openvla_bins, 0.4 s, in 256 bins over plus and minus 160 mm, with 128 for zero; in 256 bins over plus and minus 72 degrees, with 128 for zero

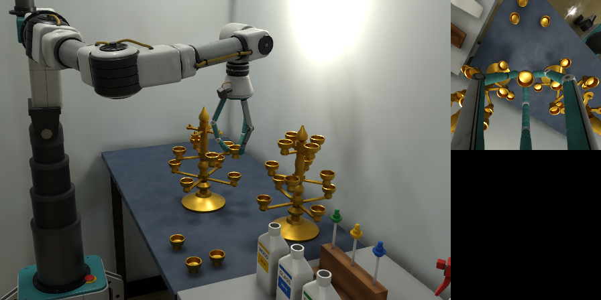R 28 -5 1342, -2 93 35, -52 -31 80, 32, tips 0 -24 198, 19 11 199, -19 11 199. Base. Camera 719, 2 -94 -35

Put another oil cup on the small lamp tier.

105 80 186 129 96 115 25 128 128 128 128 128 128 128 128 128 128 128 128
